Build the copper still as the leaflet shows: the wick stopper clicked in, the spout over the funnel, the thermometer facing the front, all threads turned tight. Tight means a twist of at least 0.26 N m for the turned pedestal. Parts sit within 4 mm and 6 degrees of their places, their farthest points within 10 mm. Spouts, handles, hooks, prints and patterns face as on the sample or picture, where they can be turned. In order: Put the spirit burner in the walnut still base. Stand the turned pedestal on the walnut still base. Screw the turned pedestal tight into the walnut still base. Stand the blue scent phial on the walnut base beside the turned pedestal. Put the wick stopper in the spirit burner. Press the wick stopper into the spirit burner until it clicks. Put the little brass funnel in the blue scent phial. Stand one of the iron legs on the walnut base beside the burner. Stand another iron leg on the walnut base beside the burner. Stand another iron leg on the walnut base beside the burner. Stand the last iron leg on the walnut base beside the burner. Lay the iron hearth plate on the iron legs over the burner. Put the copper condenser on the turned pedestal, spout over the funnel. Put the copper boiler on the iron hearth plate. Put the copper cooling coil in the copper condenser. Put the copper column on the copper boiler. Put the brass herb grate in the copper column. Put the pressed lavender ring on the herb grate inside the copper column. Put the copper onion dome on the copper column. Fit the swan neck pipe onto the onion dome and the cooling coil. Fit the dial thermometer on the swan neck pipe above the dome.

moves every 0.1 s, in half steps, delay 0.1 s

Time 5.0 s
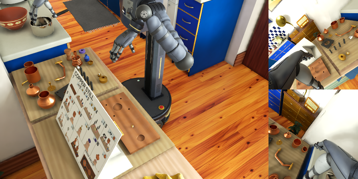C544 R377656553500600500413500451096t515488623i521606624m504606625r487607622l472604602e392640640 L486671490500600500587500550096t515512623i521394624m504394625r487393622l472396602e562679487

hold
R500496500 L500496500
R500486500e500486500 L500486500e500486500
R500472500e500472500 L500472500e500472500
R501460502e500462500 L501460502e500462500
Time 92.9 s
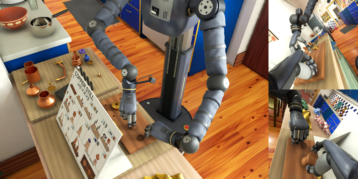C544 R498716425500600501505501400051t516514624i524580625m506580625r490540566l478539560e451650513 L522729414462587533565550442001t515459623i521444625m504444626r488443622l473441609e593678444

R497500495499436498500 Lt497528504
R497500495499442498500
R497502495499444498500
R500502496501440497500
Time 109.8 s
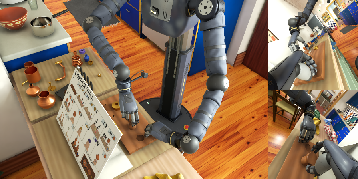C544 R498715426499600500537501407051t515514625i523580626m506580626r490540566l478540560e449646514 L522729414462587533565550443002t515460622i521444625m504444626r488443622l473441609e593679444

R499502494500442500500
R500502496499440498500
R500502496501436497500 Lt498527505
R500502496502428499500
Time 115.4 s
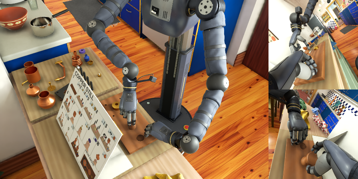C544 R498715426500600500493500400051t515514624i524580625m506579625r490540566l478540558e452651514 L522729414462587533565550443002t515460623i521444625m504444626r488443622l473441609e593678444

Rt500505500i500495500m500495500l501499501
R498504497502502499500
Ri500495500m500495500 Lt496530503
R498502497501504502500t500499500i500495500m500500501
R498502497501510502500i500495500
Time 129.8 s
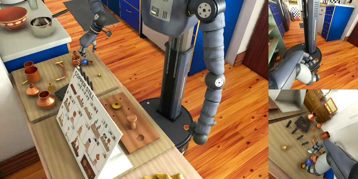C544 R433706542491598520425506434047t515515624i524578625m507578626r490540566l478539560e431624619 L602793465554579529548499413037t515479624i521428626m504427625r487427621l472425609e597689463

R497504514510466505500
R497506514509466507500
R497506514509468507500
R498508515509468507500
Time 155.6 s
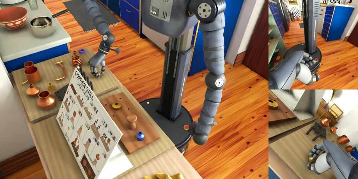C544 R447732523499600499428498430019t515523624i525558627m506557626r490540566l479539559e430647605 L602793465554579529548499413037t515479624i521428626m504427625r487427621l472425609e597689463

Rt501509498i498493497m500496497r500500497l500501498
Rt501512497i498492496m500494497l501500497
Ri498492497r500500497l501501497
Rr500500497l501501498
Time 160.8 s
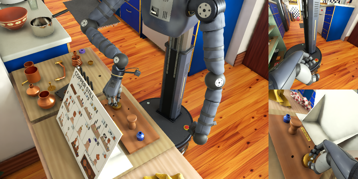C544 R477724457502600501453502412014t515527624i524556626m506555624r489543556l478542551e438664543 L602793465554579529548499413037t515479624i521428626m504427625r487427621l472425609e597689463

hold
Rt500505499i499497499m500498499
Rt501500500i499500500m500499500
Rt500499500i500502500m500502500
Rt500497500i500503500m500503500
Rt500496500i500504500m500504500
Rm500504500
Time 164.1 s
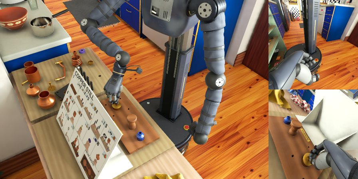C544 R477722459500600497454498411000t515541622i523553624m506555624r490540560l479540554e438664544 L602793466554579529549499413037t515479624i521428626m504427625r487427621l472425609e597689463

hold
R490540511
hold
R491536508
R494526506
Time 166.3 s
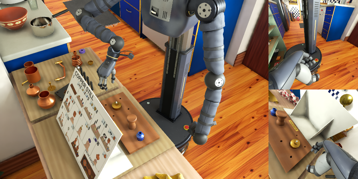C544 R465713483500600499441499420051t515514624i524579626m506580625r490542563l479538557e428658566 L602793465555579529548499413037t515479624i521428626m504427625r487427621l472425609e597689463

R453512596500518500500t500499500r500500501l500500501e493472597
R453514596500520500500r500499501e497466595
R453514596500520500500l500501501
R452514594503518501500r500499501
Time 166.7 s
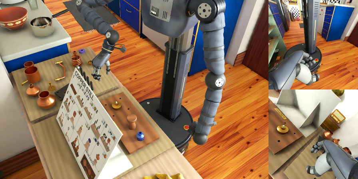C544 R455716504500600499430499429053t515513624i524581626m506581625r490541564l479538559e426652587 L602793465554579529548499413037t515479624i521428626m504427625r487427621l472425609e597689463

R452516594503518501500r500499501
R452516594500518500500
R450516595500516500500
R451516593500514500500
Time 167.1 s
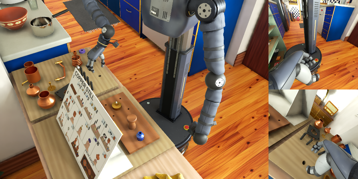C544 R445719525500600499420500439053t515513624i524581626m506581625r490540566l479539559e428641607 L602793465554579529548499413037t515479624i521428626m504427625r487427621l472425609e597689463

R454516586500514500500
R458516577500512500500
R464514564500508500500
R470514551500506500500
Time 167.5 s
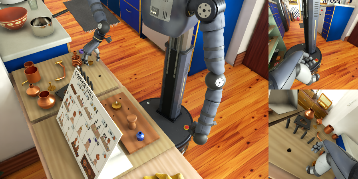C544 R434723544500600499415500448053t515513624i524581626m506581625r490540566l479539559e433628620 L602793465554579529548499413037t515479624i521428626m504427625r487427621l472425609e597689463

R481510535500506500500
R491504517
hold
hold
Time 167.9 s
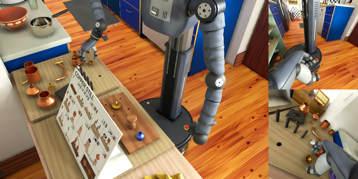C544 R430725552500600499413500451053t515513624i524581626m506581625r490540566l479539559e434623623 L602793465554579529548499413037t515479624i521428626m504427625r487427621l472425609e597689463

R499514498503498501500t500501500i500499500
R499526498t500506500i499497500m500497500
R500528500t500502500i500498500m500498500
R502522499t500506499i500496499m500497499r500500499
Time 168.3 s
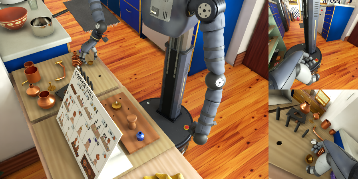C544 R430727552500600500413500450051t515514624i524580626m506580625r490540566l479539559e434626622 L602793465554579529548499413037t515479624i521428626m504427625r487427621l472425609e597689463

R502512499t500499500i500500499m501500500r500500501
Ri500501500m500501500r500500501
R500500500m500501500
hold
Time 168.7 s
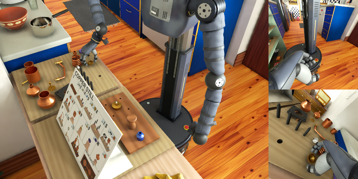C544 R430730551500600500413500450048t515516624i524578625m506579625r490540566l479539559e433628621 L602793465554579529548499413037t515479624i521428626m504427625r487427621l472425609e597689463

Rt500504500i500496500m500496500
Rt500505500i500495500
Rt500505500i500495500m500495500
Rt500504500i500494500m500495500
Rt500504500i500494500m500495500
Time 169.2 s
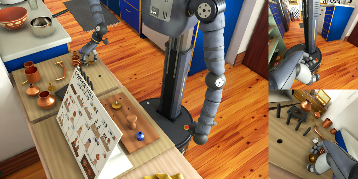C544 R430730551500600500413500450040t515520624i524574626m506575625r490540567l479539559e433628621 L602793465555579529548499413037t515479624i521428626m504427625r487427621l472425609e597689463

Rt500504500i500494500m500496500
Rt500504500i500494500m500495500
Rt500499500i500499500m500496500
Rm500495500
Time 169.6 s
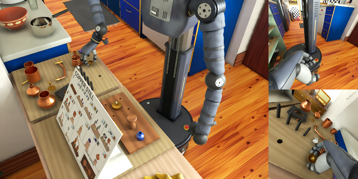C544 R430730551500600500413500450031t515523625i524568626m506569625r490540567l479539559e433628621 L602793465554579529548499413037t515479624i521428626m504427625r487427621l472425609e597689463

Rt500503499i499497499m500499500
Rt501509499i499494499m500499499r500500498l500500499
R501500502r500500497l501500497
R501496502t501509499m500498499r500500497
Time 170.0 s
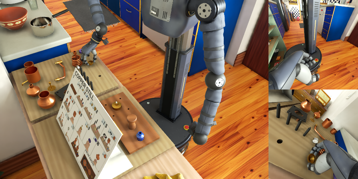C544 R430730551500600500413500450030t515523624i524567626m506568625r490540566l478539559e433628621 L602793465554579529548499413037t515479624i521428626m504427625r487427621l472425609e597689463

R500480500i499494498m500497499r500500497l501501497
R501464495t500509498m500496499r500500497
R507460473500496500500r500500497l500500498
R515466447500490500500r500500497l500500498
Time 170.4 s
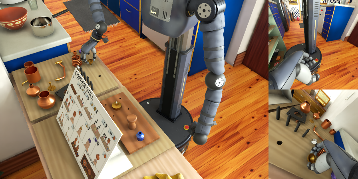C544 R430726551500600500413500450028t515524625i524567625m506568625r490540562l479540556e434625622 L602793465555579529548499413037t515479624i521428626m504427625r487427621l472425609e597689463

R523474421500484500500t501510498r500500497l500500498
R532480406502482499500r500501497l500501498e476546452
R539482402500480500500l500501498e473550439
R545482403500480500500
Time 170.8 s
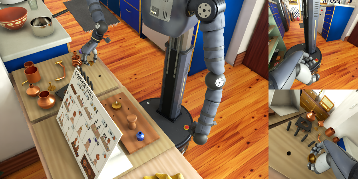C544 R435720536500600501419501442028t514524624i524567625m506567625r490540558l479540553e431631616 L602793465555579529549499413037t515479624i521428626m504427625r487427621l472425609e597689463

R551482406500480500500t501511498i499494499r499501499l500501499
R555478409500478500500l500501499
R556478410500478500500i499493499m500496499r500501499
R558478414500478500500r500501499
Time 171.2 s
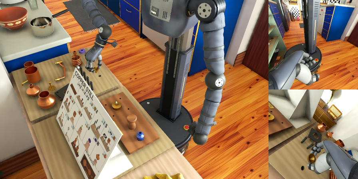C544 R446716515500600501429501429028t515524624i524567626m506568625r490541557l478542551e426643601 L602793465554579529548499413037t515479624i521428626m504427625r487427621l472425609e597689463

R561478415500478500500r500502499e492536409
R563478415500476500500t501511497e496530404
R565476419498476501500t501512497m500495498e502526403
R566476420499478498500e508524404
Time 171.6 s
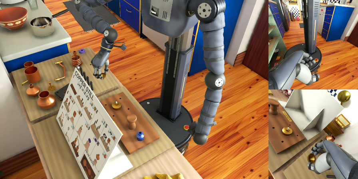C544 R459711496500600501442501418028t515524624i524567626m506567625r490543556l478542551e425651581 L602793465555579529549499413037t515479624i521428626m504427625r487427621l472425609e597689463

R569476421499478498500i499492498e514520403
R570476423500478500500e520514402
R573476423500478500500e523510402
R572478422499478498500e528506404
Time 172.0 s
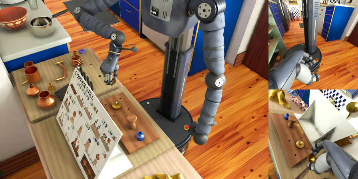C544 R474706479500600501457501410028t515524624i524566626m506567625r490543556l478542551e428656559 L602793465554579529549499413037t515479624i521428626m504427625r487427621l472425609e597689463

R570480423497478499500e533500408
R570480423498480501500
R569482421500480500500
R568486419499480498500
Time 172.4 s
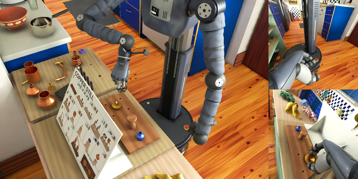C544 R489702462500600501472500404028t515524624i524566626m506567625r490543556l478542551e435656539 L602793465554579529549499413037t515479624i521428626m504427625r487427621l472425609e597689463

R565492414499482498500e551490422
R561500412500484500500e555488425
R552508408498484501500e558490433
R542516407497484499500e558492442
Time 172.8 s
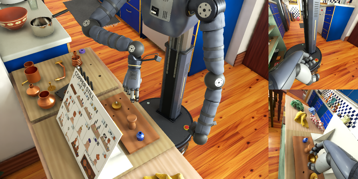C544 R504700443500600501486501401028t515524624i524566626m506567625r490543556l478542551e446654521 L602793465554579529548499413037t515479624i521428626m504427625r487427621l472425609e597689463

R528526406499484498500
R513534408499486498500
R498538419497490499500
R489540434497492499500
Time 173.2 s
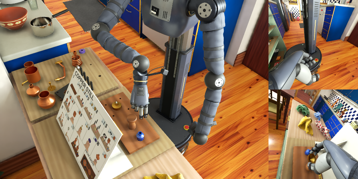C544 R511705423500600502498502400028t515524624i524566626m506567625r490543556l478542551e460653509 L602793465554579529548499413037t515479624i521428626m504427625r487427621l472425609e597689463

R483536449498494501500
R483528464498494501500
R489516481
hold
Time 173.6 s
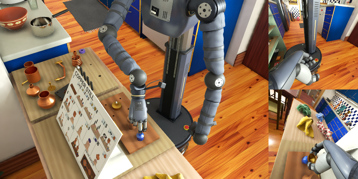C544 R509713411500600501504501400028t515524624i524566626m506567625r490543556l478542551e468653505 L602793465554579529548499413037t515479624i521428626m504427625r487427621l472425609e597689463

hold
hold
hold
R498502501499500498500t502511498
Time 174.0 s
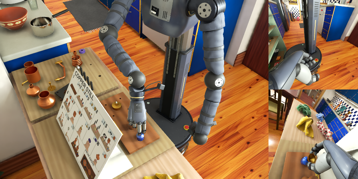C544 R508713410500600501504501400028t515524624i524566626m506567625r490543556l478542551e469653504 L602793465554579529548499413037t515479624i521428626m504427625r487427621l472425609e597689463

R497504499495500496500
R496506500493500492500
R496508500494500494500
R498506501
